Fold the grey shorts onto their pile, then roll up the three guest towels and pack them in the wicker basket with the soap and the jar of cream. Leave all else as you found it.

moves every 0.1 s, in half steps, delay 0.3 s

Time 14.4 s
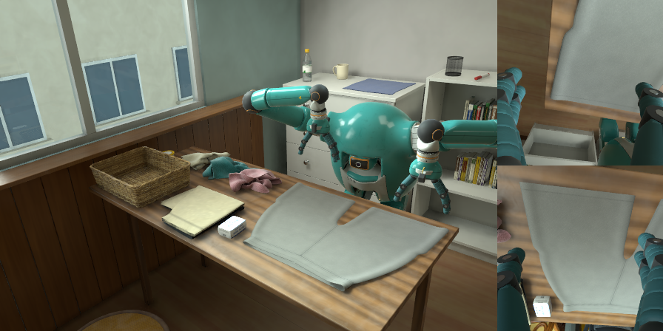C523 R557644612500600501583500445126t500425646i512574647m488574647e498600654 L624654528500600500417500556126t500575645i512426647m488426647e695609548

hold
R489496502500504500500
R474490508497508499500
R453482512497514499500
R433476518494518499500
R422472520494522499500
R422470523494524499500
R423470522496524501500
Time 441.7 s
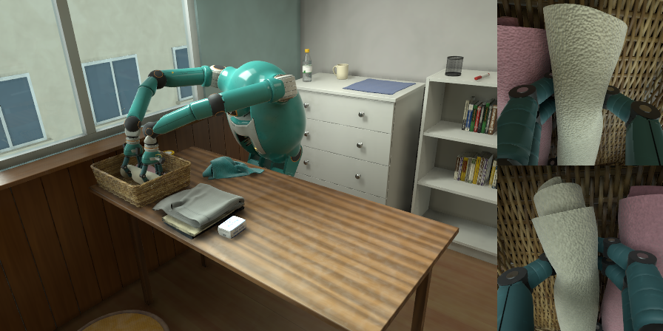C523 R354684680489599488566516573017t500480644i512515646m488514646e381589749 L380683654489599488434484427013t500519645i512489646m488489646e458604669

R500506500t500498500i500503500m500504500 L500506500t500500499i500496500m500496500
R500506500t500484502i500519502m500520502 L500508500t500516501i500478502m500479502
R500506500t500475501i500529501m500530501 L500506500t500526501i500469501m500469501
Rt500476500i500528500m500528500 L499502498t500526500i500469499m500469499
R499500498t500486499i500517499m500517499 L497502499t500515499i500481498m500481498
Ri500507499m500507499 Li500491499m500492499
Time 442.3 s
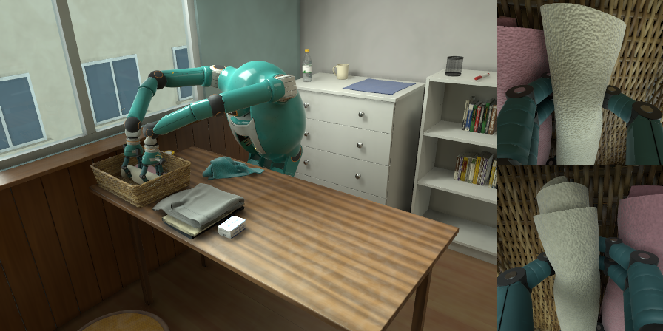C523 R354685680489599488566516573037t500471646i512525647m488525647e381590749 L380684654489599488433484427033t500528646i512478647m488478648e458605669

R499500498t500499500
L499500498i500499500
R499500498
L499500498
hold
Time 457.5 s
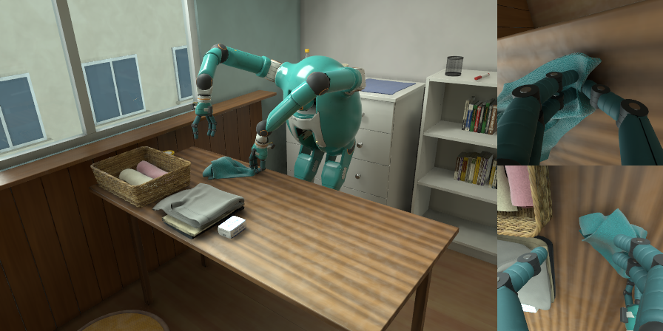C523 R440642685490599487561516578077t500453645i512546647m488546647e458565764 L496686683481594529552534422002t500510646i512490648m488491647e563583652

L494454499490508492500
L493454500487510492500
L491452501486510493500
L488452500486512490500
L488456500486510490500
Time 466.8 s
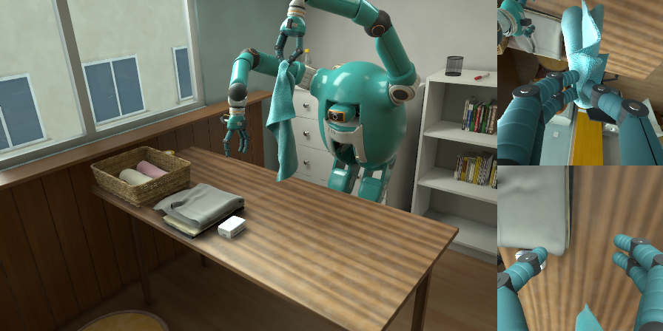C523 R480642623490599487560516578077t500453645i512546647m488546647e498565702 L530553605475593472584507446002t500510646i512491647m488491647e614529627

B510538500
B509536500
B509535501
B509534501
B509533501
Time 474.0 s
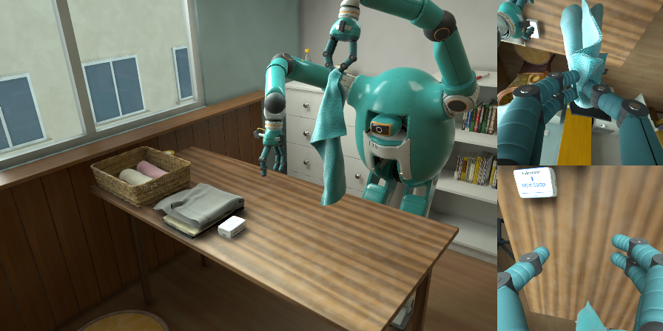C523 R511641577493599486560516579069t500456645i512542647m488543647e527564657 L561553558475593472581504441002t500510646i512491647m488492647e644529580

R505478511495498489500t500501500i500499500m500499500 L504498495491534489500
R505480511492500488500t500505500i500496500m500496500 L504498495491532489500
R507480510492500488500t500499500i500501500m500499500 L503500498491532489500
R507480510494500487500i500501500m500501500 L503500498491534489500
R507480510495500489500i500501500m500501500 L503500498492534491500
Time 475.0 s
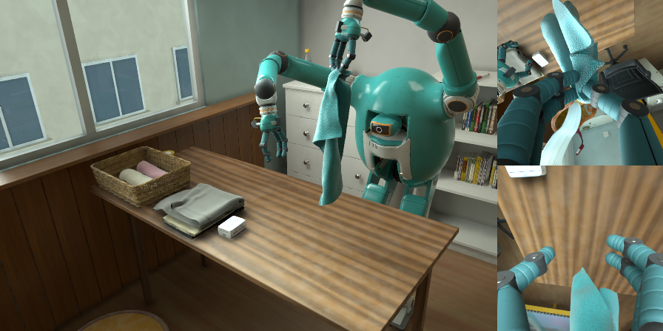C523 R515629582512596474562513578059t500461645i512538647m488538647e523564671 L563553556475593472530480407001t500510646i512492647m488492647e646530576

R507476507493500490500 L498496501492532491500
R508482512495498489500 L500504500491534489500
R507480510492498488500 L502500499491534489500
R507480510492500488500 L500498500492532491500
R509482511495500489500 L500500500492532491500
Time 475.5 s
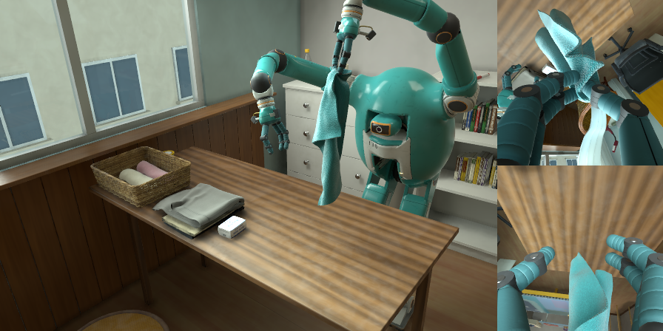C523 R517624585522592468563512577059t500461645i512538647m488538647e522564676 L563553557475593472498471404000t500510646i512492647m488492647e646531575

R509480511495500489500 L500500500491534489500
R508480509492500488500 L500500500491534489500
R505478508492500488500e493514519 L498500501491532489500
R507478510493498490500e492518517 L500500500491532489500
R507482510493498490500e494514516 L500500500492534491500
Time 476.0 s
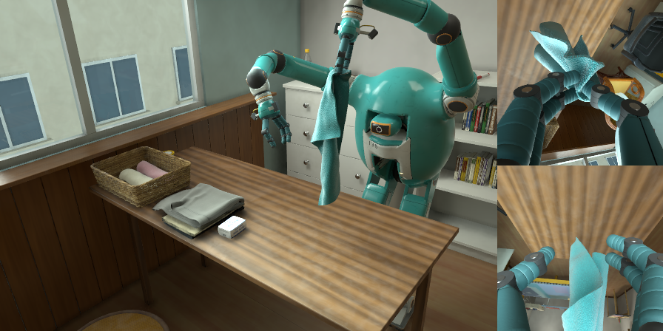C523 R520618587531587463564510576059t500461645i512538647m488538647e522565682 L563553556475593472466465413000t500509646i512492647m488493647e645531574

R508480509492500488500e495512518 L501498502492534491500
R509480511494500487500e496512519 L501500502491534489500
R508480512495500489500e495512515 L500500500491532489500
R508478509493498490500e496510512 L500498500491532489500
R508482509492498488500e495514515 L500502500491534489500
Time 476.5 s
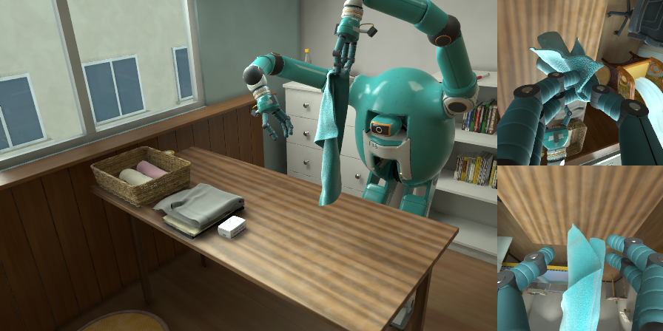C523 R522612590540581457564509576059t500461645i512538647m488538647e520569687 L563553556475593472438463431000t500509645i512492647m488493647e645532573

R510480508492500488500e497512517 L500500500492534491500
R511480510495500489500e497510514 L500500500492532491500
R511480510495498489500e499508513 L500500500491532489500
R510480508492498488500e498510516 L500498500491534489500
R510484508492500488500e497512514 L500500500491534489500
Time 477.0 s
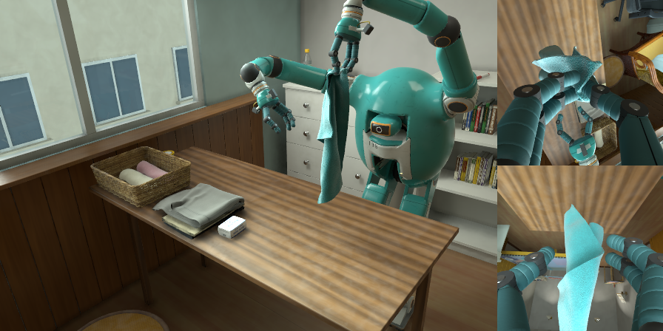C523 R524607592548574452565507576059t500461645i512538647m488538647e519572691 L563553556475593472417465457000t500509645i512492647m488493647e645533573

R512480507492500488500e498510516 L500498500492532491500
R512480507495500489500e498510511 L500500500492532491500
R512478507495498489500e499512513 L500498500491534489500
R513482506493498490500 L500500500491534489500
R514482507492500488500 L500502500491534489500
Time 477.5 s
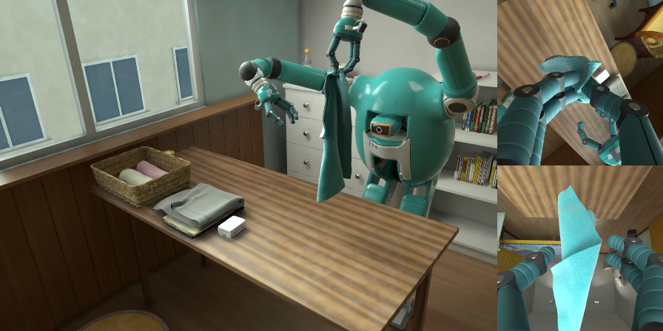C523 R528601594556565448565505576059t500461645i512538647m488538647e519575694 L563553556475593472405471487000t500509645i512492647m488493647e645533572

R514480507492500488500 L500500500491532489500
R514480507495500489500e498510511 L500500500492532491500
R515480505495498489500e496516508 L498500501492534491500
R515482505492498488500e498512508 L500500500491534489500
R515482505492500488500e498508511 L500500500491532489500
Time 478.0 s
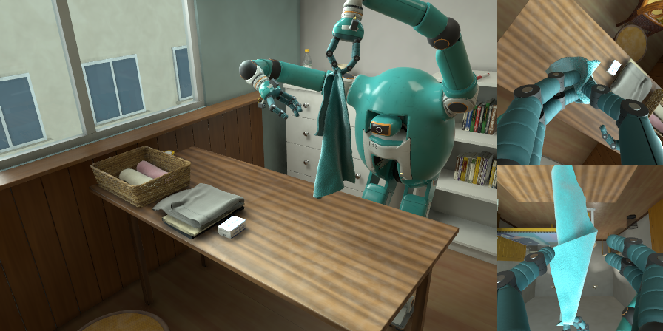C523 R531596596562556445565503576059t500461645i512538647m488538647e519577698 L563553556475593472404480520000t500509645i512492647m488493647e644534572

R515480505493500490500e498508511 L500498500491532489500
R515482505493500490500e497510509 L500500500492530491500
R509488503496500493500 L500500500496520493500
hold
hold
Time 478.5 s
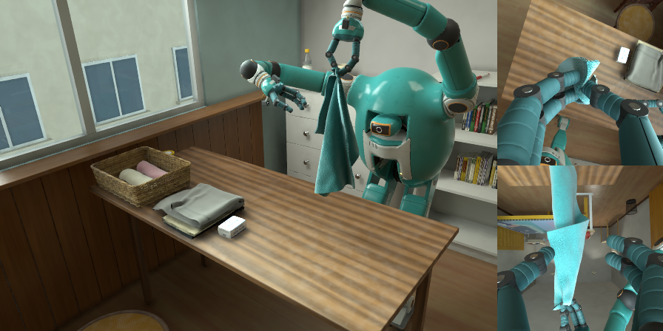C523 R536590597567546442565502576059t500461645i512538647m488538647e519580700 L563553556475593472414492550000t500509645i512492647m488493647e644535571

hold
hold
hold
hold
hold
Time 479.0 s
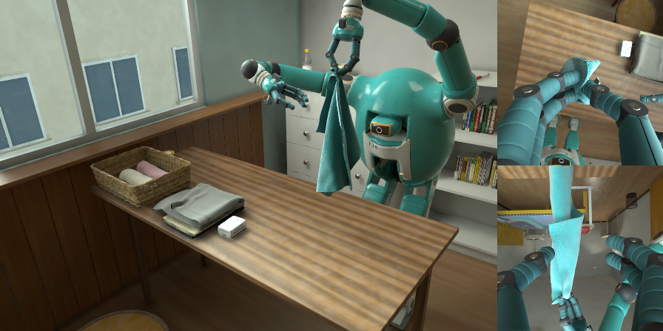C523 R536589597568544441565501576059t500461645i512538647m488538647e519580701 L563553556475593472416494555000t500509645i512492647m488493647e643535571

R508492502497498495500 L501500502496514498500
R514484503495498492500 L501500502493526493500
R512486504496500491500e497510507 L500500500492526491500
R509490503497500492500e499514506 L499498498496520493500e498498504
Re498510501 L500500500498512497500
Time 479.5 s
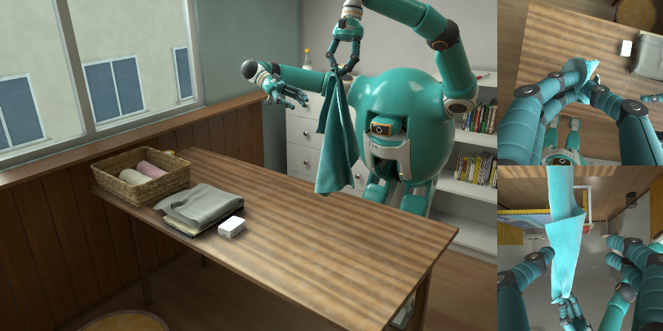C523 R538588597569542441564501577059t500461645i512538647m488538647e519580701 L563553557475593472420496560000t500509645i512492647m488493647e644535571

hold
R502504499500500500500
R500498500
hold
hold
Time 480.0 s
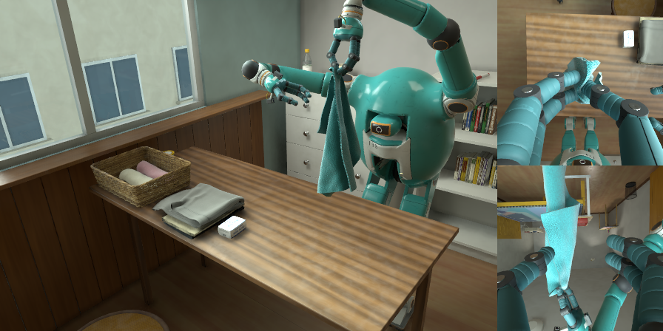C523 R539586598571538441564500577059t500461645i512538647m488538647e518582702 L563553556475593472428501570000t500509645i512492647m488493647e644535571

L500498500
hold
hold
hold
hold
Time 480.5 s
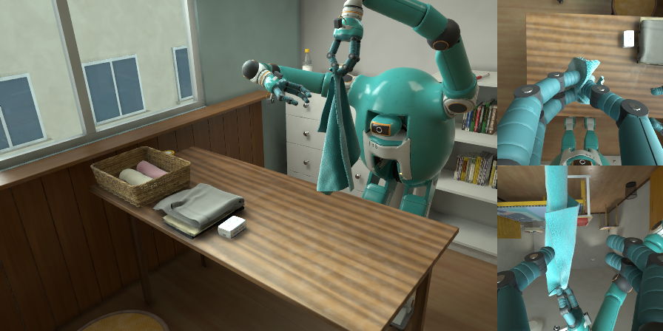C523 R539586598571538440564500577059t500461645i512538647m488538647e518582702 L563553556475593472428501569000t500509645i512492647m488493647e644535571

hold
hold
hold
hold
hold
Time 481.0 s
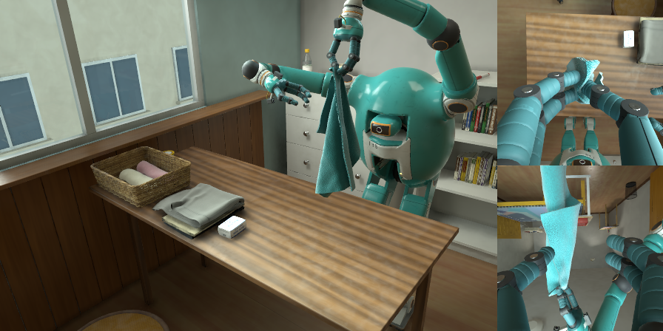C523 R539586598571538440564500577059t500461645i512538647m488538647e518582702 L563553556475593472428501569000t500509645i512492647m488493647e644535571

hold
hold
hold
hold
hold
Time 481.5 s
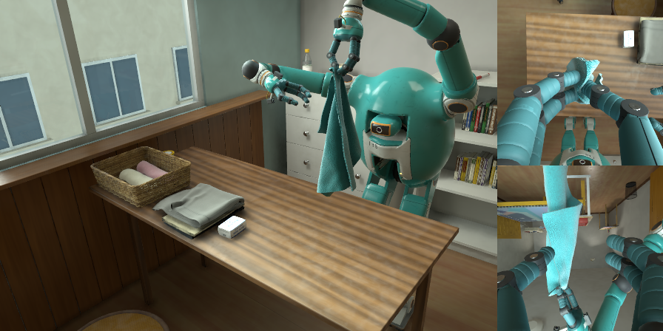C523 R539586598571538440564500577059t500461645i512538647m488538647e518582702 L563553556475593472428501569000t500509645i512492647m488493647e644535571

hold
hold
hold
hold
hold
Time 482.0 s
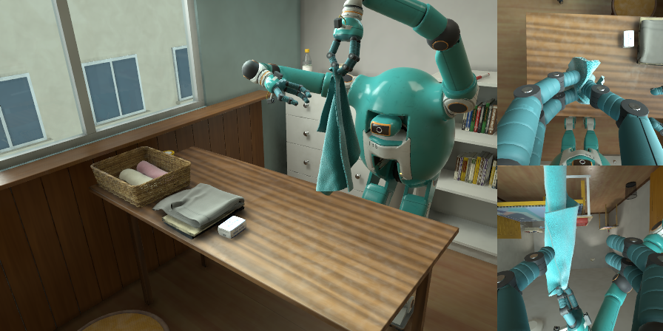C523 R539586598571538441564500577059t500461645i512538647m488538647e518582702 L563553556475593472428501569000t500509645i512492647m488493647e644535571

hold
hold
hold
hold
hold
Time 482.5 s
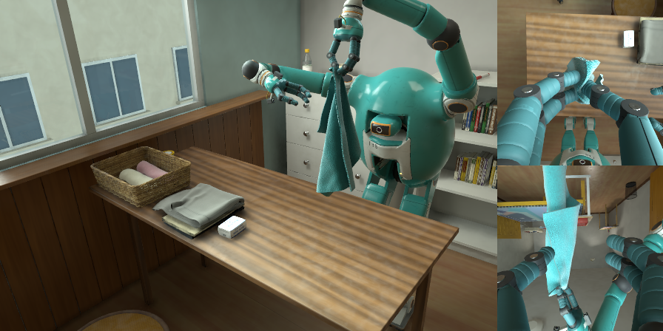C523 R539586598571538441564500577059t500461645i512538647m488538647e518582702 L563553556475593472428501569000t500509645i512492647m488493647e644535571

hold
hold
hold
hold
hold
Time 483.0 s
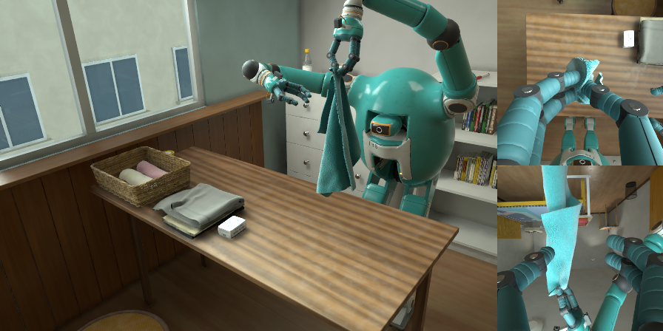C523 R539586598571538441564500577059t500461645i512538647m488538647e518582702 L563553556475593472428501569000t500509645i512492647m488493647e644535571

hold
hold
hold
hold
hold
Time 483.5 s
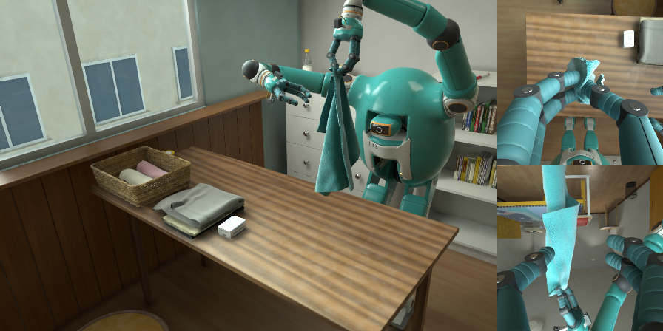C523 R539586598571538440564500577059t500461645i512538647m488538647e518582702 L563553556475593472428501569000t500509645i512492647m488493647e644535571

hold
hold
hold
hold
hold
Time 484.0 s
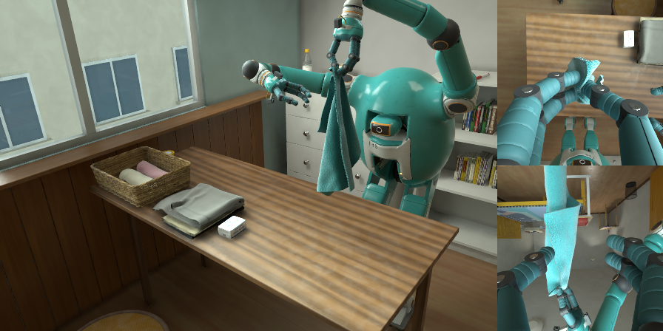C523 R539586598571538441564500577059t500461645i512538647m488538647e518582702 L563553556475593472428501569000t500509645i512492647m488493647e644535571

hold
hold
hold
hold
hold
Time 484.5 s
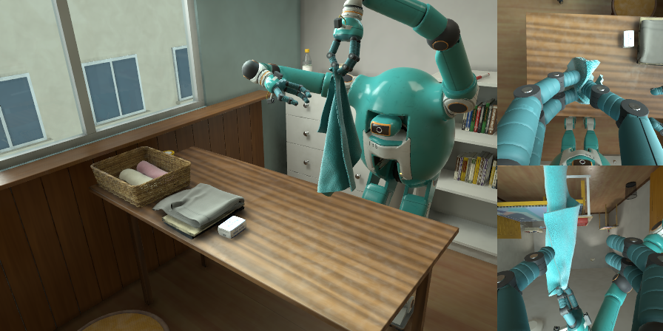C523 R539586598571538440564500577059t500461645i512538647m488538647e518582702 L563553556475593472428501569000t500509645i512492647m488493647e644535571

hold
hold
hold
hold
hold
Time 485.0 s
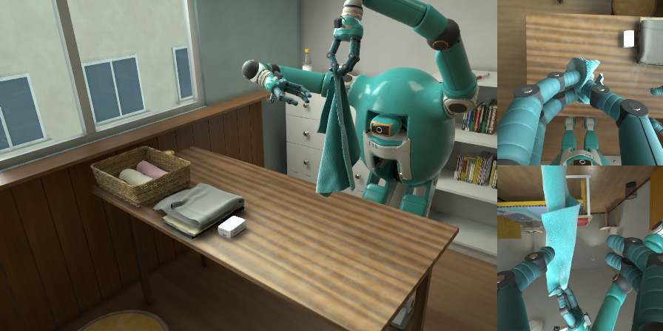C523 R539586598571538440564500577059t500461645i512538647m488538647e518582702 L563553556475593472428501569000t500509645i512492647m488493647e644535571

R500506486500494500500t500502500i500497500m500498500
R500510467500486500500t500505500i500495500m500495500e486530442
R498516446499478498500i500495500e483548406
R498520435499474498500t500505500i500495500m500495500e490552382
R499520429499472498500t500505500i500495500m500495500e503548366
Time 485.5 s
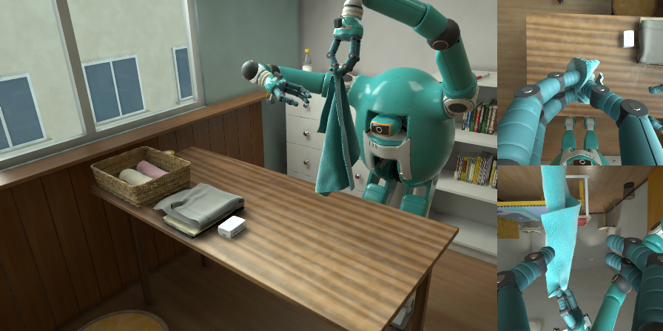C523 R539587595574538444560500580056t500463645i512536647m488536647e517585696 L563553557475593472428501569000t500509645i512492647m488493647e644535571

R502522430501470497500t500505500i500495500m500495500e518542359
R503518431499472498500t500502500i500498500m500498500e531524362
R502520434499474498500t500502500i500498500m500498500e546506367
R501514444499478498500t500503500i500498500m500498500
R504512459499482498500t500501500
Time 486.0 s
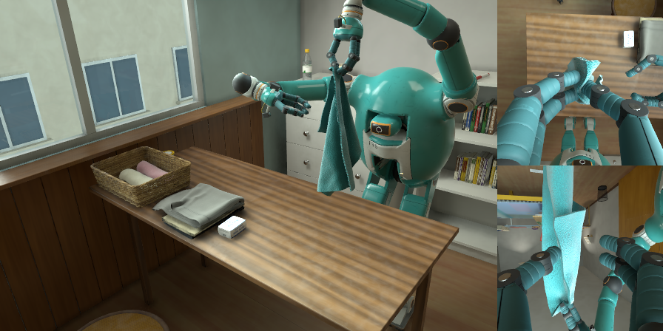C523 R539592577587535465537500593043t500470646i512529647m488530647e519596661 L563553556475593472428501569000t500509645i512492647m488493647e644535571

R502508477500490500500i500499500m500499500
hold
R497498499
hold
L500500500
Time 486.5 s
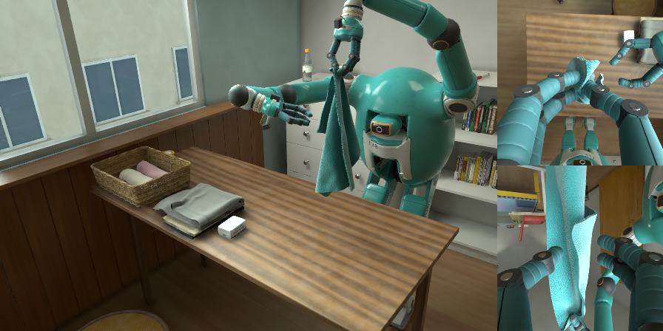C523 R539595568591534477525500597040t500471646i512528647m488528647e529592640 L563553556475593472428501569000t500509645i512492647m488493647e644534571

hold
hold
hold
hold
hold
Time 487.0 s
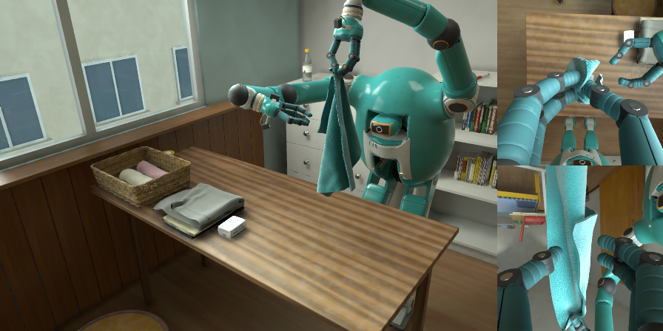C523 R539594568591534477525500597040t500471646i512528647m488528647e529592640 L563553556475593472428501569000t500509645i512492647m488493647e644534571

hold
hold
hold
hold
hold
